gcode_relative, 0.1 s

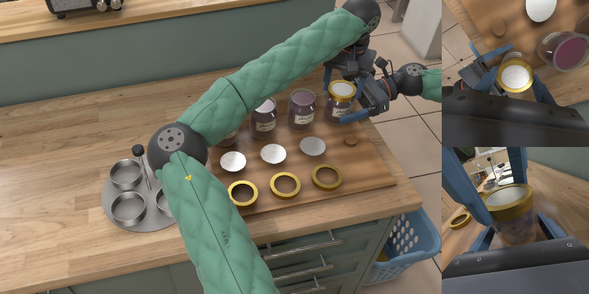R 818 -53 46, -2 97 -25, 100 2 0, 90. L 818 -56 109, 0 0 -100, 59 81 0, 71. Camera 81 365 811, 65 -9 -75, -18 -98 -5

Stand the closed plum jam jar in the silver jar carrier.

T1 G91 G1 X0.3 Y0.0 Z-0.3
T2 G91 G1 X0.3 Y-0.1 Z9.1 A0.1 B0.0 C1.2 S60.4
